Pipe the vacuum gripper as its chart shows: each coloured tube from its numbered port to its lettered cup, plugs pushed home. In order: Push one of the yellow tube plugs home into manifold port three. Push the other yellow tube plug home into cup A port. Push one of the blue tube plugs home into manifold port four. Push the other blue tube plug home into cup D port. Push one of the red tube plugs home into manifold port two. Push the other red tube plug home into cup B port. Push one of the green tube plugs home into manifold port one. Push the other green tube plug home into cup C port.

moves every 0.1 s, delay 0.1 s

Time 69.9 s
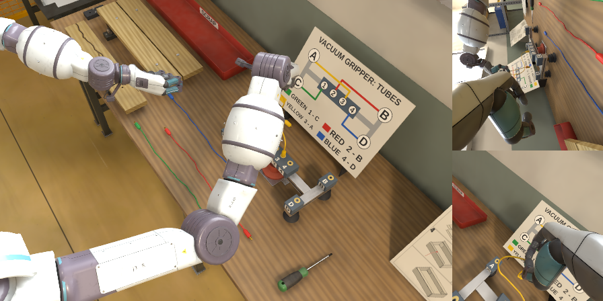C556 R546742464500600506562496578000t525548634i529564636m509556578e492735342 L459761500559541570421510561009t524463633i526421636m508446592e302703501

hold
hold
hold
R505496493500501500500
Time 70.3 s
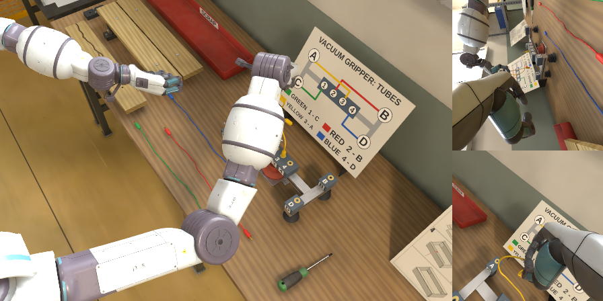C556 R546742464500600506562496578000t525548634i529564636m509556578e492735342 L459761500559541570421510561009t524463633i526421636m508446592e302703501

R510492485500502500500e507496488
R516489476500503500500e509495482
R519487471500503500500e509496481
R520485468501504500500e509496479
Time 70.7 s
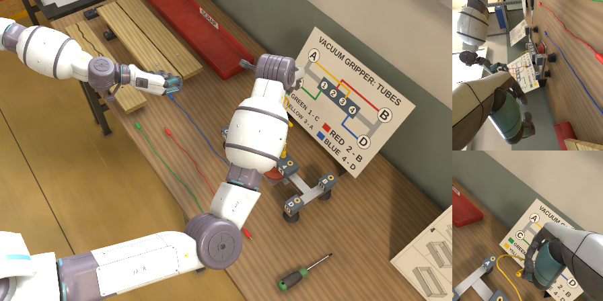C556 R550739458500600506564496576000t525548634i529564636m509556578e495734338 L459761500559541570421510561009t524463633i526421636m508446592e302703501

R518488467500504501500
R514490465500504500500
R509492463500505500500
R504495461499506500500
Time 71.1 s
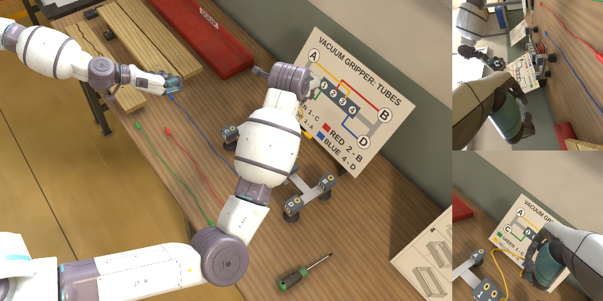C556 R557733444500600506569495573000t525548634i529564636m509556578e498733328 L459761500559541570421510561009t524463633i526421636m508446592e302703501

R499497460499507500500
R494500461500507500500
R490502462500507501500
R485503463499507501500e501510467
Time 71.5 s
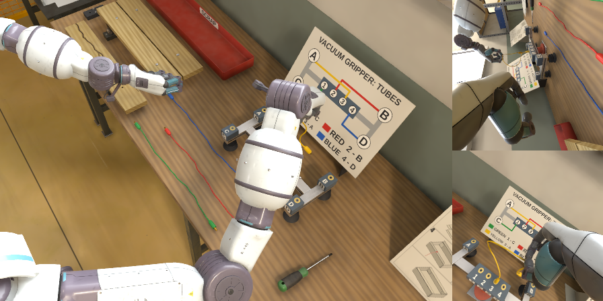C556 R557732427502600507575494565000t525548634i529564636m509556578e500738314 L459761500559541570421510561009t524463633i526421636m508446592e302703501

R480503466499506501500e500509468
R474504470499505501500
R470504475499505501500
R466506481499505501500
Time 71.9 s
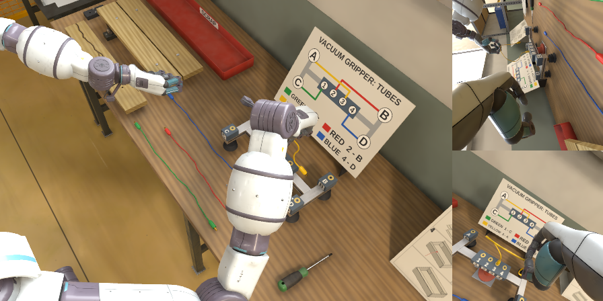C556 R549733412502600507581495558000t525548634i529564636m509556578e499743300 L459761500559541570421510561009t524463633i526421636m508446592e302703501

R464506485499504501500
R462506487499503501500
R462507487499503500500
R464510488499504500500e495509489
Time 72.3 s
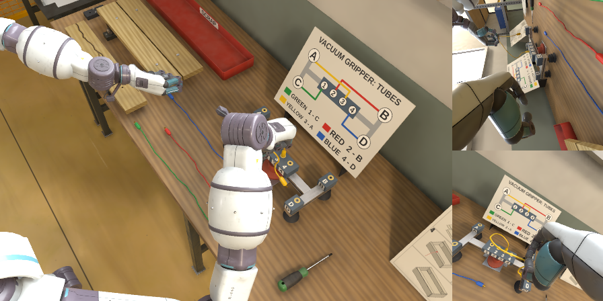C556 R534736405502600506585495553000t525548634i529564636m509556578e497748292 L459761500559541570421510561009t524463633i526421636m508446592e302703501

R467515489499504501500
R474520493
R481526496
R488528498
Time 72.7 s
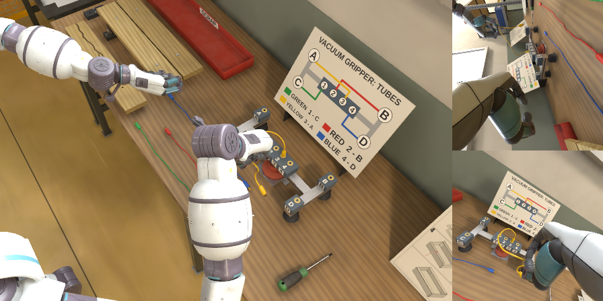C556 R520742400503600506587495549000t525548634i529564636m509556578e494753287 L459761500559541570421510561009t524463633i526421636m508446592e302703501

R491529498
R493529498
R493529499
R494524500
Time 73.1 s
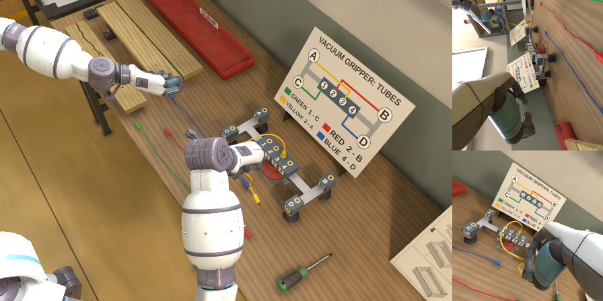C556 R516754399502600505587496549000t525548634i529564636m509556578e490760283 L459761500559541570421510561009t524463633i526421636m508446592e302703501

R495518500
R497510500
hold
hold
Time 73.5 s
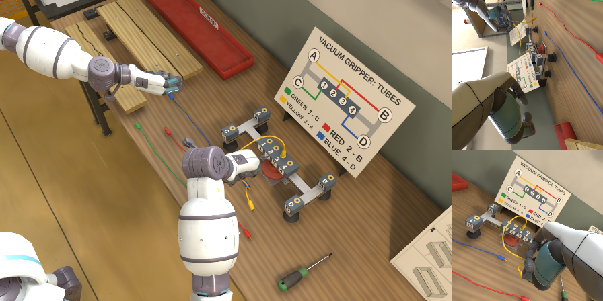C556 R514762399502600505587496549000t525548634i529564636m509556578e487764280 L459761500559541570421510561009t524463633i526421636m508446592e302703501

hold
hold
hold
hold
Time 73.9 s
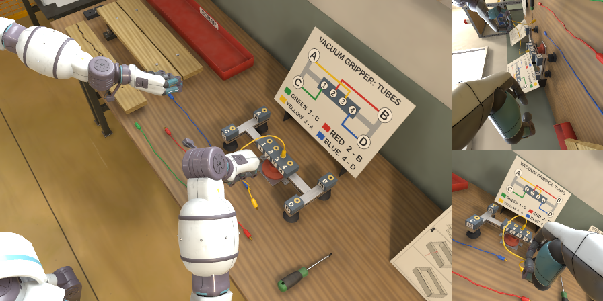C556 R514762399502600505587496549000t525548634i529564636m509556578e487764280 L459761500559541570421510561009t524463633i526421636m508446592e302703501

hold
hold
hold
hold
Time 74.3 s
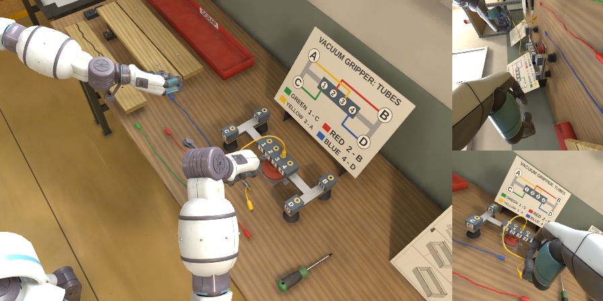C556 R514762399502600505587496549000t525548634i529564636m509556578e487764280 L459761500559541570421510561009t524463633i526421636m508446592e302703501

hold
hold
hold
hold
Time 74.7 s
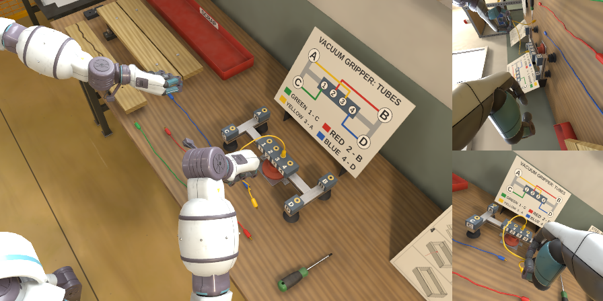C556 R514762399502600505587496549000t525548634i529564636m509556578e487764280 L459761500559541570421510561009t524463633i526421636m508446592e302703501

hold
hold
hold
R500505498e500499494
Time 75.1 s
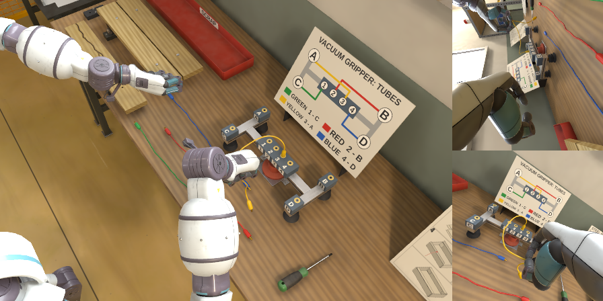C556 R514762399502600505587496549000t525548634i529564636m509556578e487764280 L459761500559541570421510561009t524463633i526421636m508446592e302703501

R500510495
R501515493
R501518493
R499521496
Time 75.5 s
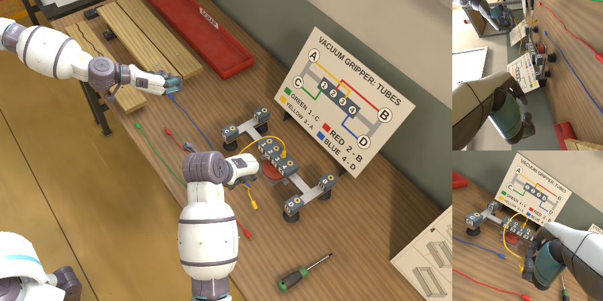C556 R514766397502600505587496549000t525548634i529564636m509556578e486764277 L459761500559541570421510561009t524463633i526421636m508446592e302703501

R496522500
R494522506
R493522511500499500500
R493523513
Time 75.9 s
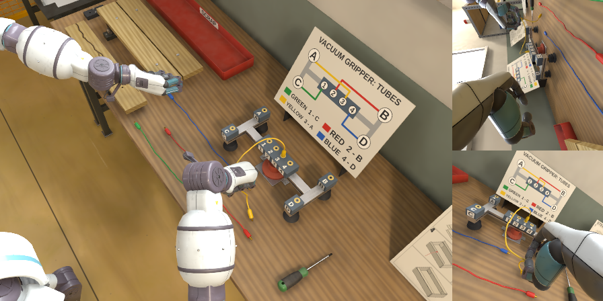C556 R513775397502600505587496549000t525548634i529564636m509556578e483768275 L459760500559541570421510561009t524463633i526421636m508446592e302703501

R495523513500499499500
R496523514501498500500
R497523515501498500500e496507506
R499524515
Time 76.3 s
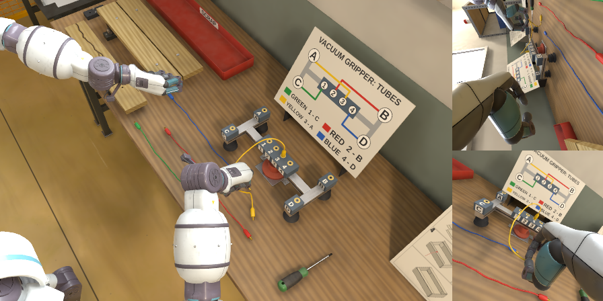C556 R511785403502600506586496551000t525548634i529564636m509556578e480773278 L459761500559541570421510560009t524463633i526421636m508446592e302703501

R499523515500499499500
R498523514500498500500
R497522513500498500500
R497521511501498500500
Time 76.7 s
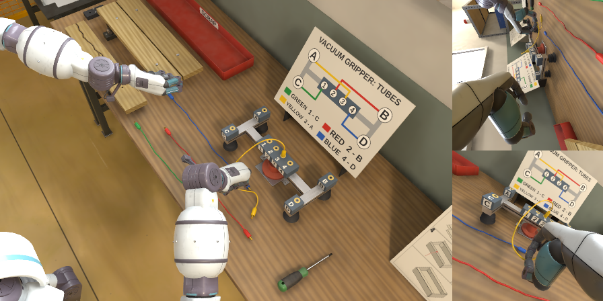C556 R510795409502600505585496553000t525548634i529564636m509556578e478776281 L459761500559541570421510560009t524463633i526421636m508446592e302703501

R496519510501497500500
R496515508
R496511506500498499500
R498506503t500504497i500498497m500499503
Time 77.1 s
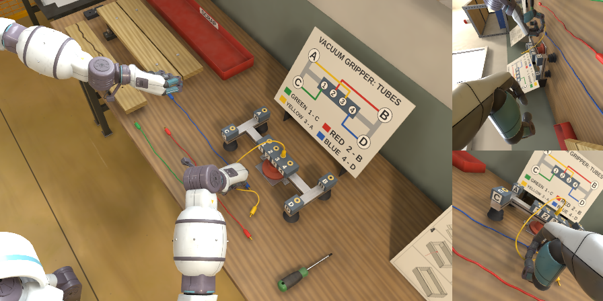C556 R508803414501600506583496555000t525548634i529564636m509556578e476780284 L459761500559541570421510560009t524463633i526421636m508446592e302703501

R499502501500500500500t500496499i499507499m500498509
R500500500t500490500i498514500m500499509
Rt500488501i498514501m500498510
Rt499492501m500500507
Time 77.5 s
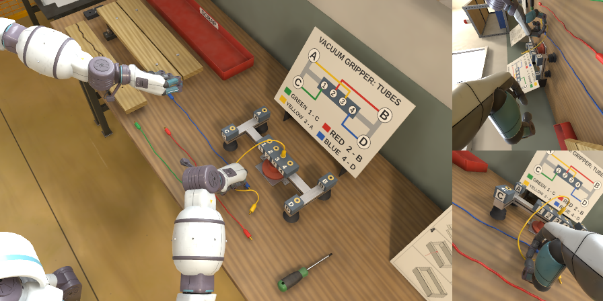C556 R508805415502600506583495556000t525545633i528570635m509554586e475780284 L459761500559541570421510561009t524463633i526421636m508446592e302703501

Ri499503500
hold
R500499500
R500494500
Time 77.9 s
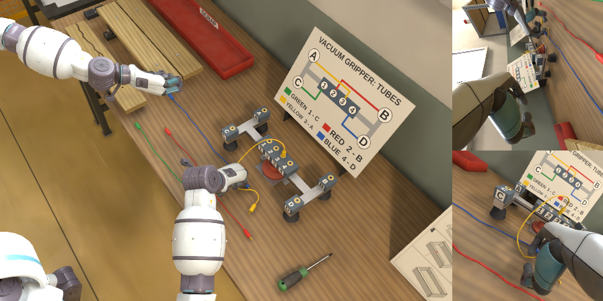C556 R508805415502600506583495556009t524537634i526579635m509554592e475780284 L459761500559541570421510561009t524463633i526421636m508446592e302703501

R500487500
R500479500e508491502
R500475500
R501478500
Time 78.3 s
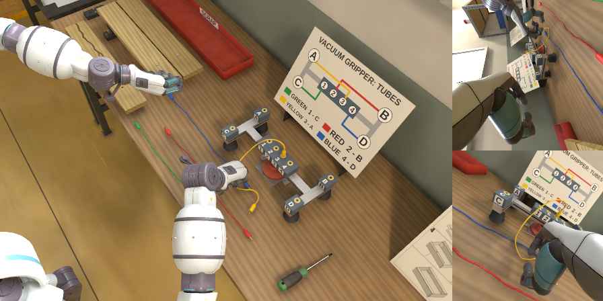C556 R508800415502600506583495556010t524537634i526579635m509554593e477778285 L459761500559541570421510561009t524463633i526421636m508446592e302703501

R500484500
R500491500
hold
hold
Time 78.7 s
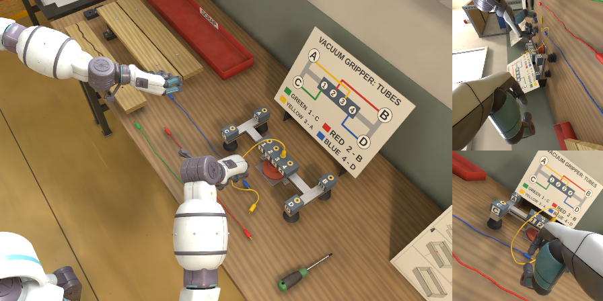C556 R508792415502600506583495556010t524537634i526579635m509554593e479776286 L459761500559541570421510561009t524463633i526421636m508446592e302703501

hold
R501498500 L500499500
R501490501e490505506 L502485501501500499500e495508497
R502479501501500499500e478506512 L506458504503500496500e491509495
R501472501e472501514 L507441506503500495500e491504493
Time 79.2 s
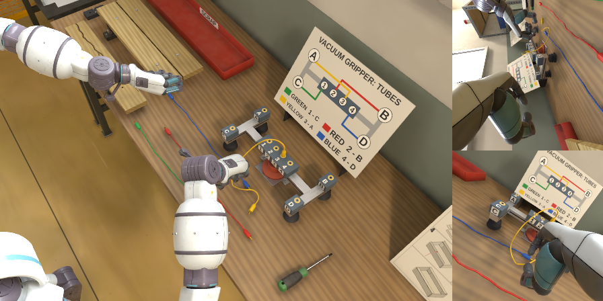C556 R508791415502600506583495556010t524537634i526579635m509554593e478777287 L460758500559540570421510561009t524463633i526421636m508446592e301704500

R499472500e472496514 L504448504502500496500e493502492
R499480500e471495513 L501474501501500499500e495506491
R499491499e470496510 L496510497498500503500e495514489
R498504499499500501500e472505509 L492538495496500505500e494525489
